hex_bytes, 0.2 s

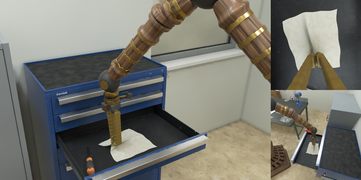R -84 758 1127, 6 100 7, 59 2 -81, 1. Camera 1472, 0 40 92, 100 -1 0

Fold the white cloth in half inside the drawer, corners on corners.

8547FF7ED80263E81FF65
